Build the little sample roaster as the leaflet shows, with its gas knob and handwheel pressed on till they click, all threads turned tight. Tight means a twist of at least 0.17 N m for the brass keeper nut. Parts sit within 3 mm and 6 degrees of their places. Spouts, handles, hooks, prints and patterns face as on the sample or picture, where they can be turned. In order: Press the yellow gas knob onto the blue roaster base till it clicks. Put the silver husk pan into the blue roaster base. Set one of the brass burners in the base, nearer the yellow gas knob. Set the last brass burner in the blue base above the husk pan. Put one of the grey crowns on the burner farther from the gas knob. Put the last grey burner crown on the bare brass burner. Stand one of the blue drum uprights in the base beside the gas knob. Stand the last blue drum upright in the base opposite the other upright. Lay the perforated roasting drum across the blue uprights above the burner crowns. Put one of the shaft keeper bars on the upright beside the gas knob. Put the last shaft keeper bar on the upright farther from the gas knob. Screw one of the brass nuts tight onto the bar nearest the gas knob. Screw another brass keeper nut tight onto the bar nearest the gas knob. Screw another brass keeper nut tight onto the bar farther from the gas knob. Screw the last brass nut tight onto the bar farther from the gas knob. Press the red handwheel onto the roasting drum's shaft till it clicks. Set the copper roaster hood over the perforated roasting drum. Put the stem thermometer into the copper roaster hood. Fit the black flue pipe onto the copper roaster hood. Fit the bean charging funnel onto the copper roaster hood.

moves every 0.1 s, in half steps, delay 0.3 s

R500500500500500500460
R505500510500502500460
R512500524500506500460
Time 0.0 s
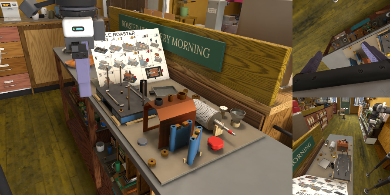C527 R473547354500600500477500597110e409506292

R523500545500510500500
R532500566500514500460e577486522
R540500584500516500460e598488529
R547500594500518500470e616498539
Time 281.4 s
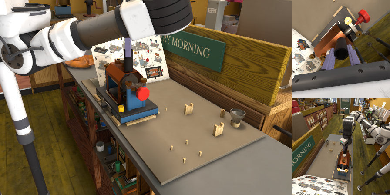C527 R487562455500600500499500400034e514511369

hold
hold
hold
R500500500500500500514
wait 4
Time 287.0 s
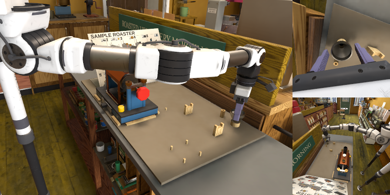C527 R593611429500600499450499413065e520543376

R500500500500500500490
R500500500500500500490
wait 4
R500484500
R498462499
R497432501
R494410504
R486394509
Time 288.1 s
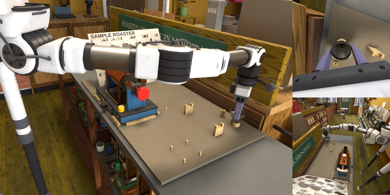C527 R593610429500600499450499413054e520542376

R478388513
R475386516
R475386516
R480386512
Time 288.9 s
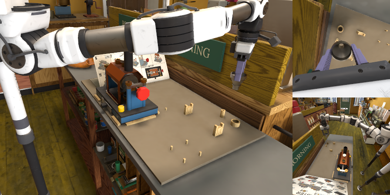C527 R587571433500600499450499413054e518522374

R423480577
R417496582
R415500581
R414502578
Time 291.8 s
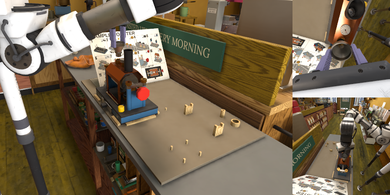C527 R475558475500600499450499413054e513503393

R500512500
R500512500
R500510500
R500512500
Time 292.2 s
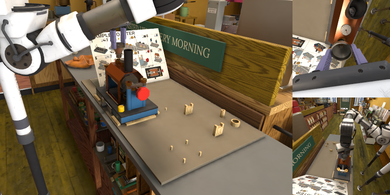C527 R476560476500600499449499414054e513504393

R500512500
R500512500
R500512500
R500512500
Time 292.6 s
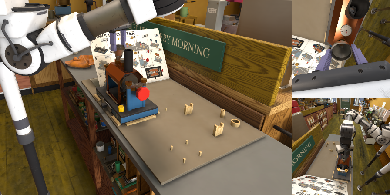C527 R475562476500600499449499414054e513505394

R500512500
R500510500
hold
hold
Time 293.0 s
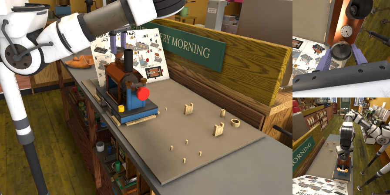C527 R476565476500600499449499414054e514506394

R500500500
hold
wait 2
R500500500500500500514
hold
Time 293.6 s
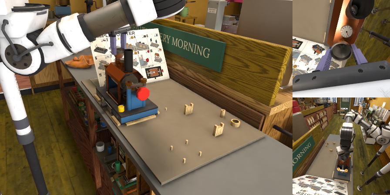C527 R475565476500600499449499414054e514506394

hold
hold
hold
hold
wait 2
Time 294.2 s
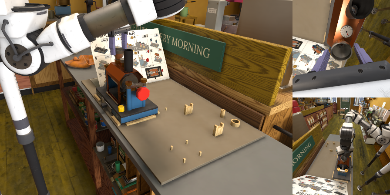C527 R475565476500600499449499414068e514506394

R500488500
R501472498
R504450491
R509438478
R520434454
R531440431500500500540e495490423
R536448417500500500540e496500411
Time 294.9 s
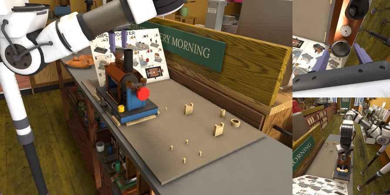C527 R476560475500600499449499414068e513504393

R536452413499500502540e492504409
R536452413498500499540e488504410
R535452415498500499528
R530456422
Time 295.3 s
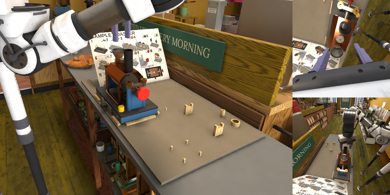C527 R480549465500600499449500414068e512501379

R528462434
R521472450
R515480467
R506490483
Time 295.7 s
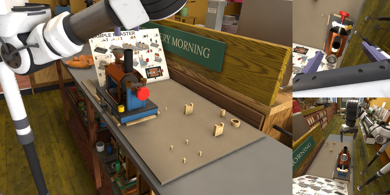C527 R487540448500600499449500414108e509502361

hold
hold
hold
hold
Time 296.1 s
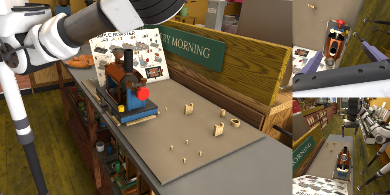C527 R491534439500600499449499414110e506503354

hold
hold
hold
hold
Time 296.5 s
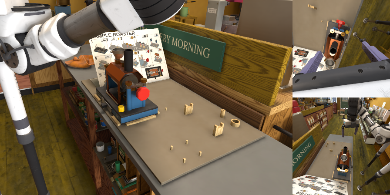C527 R491534439500600499449499414110e506503354

hold
hold
hold
hold
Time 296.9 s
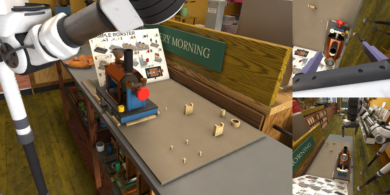C527 R491534439500600499449499414110e506503354

done
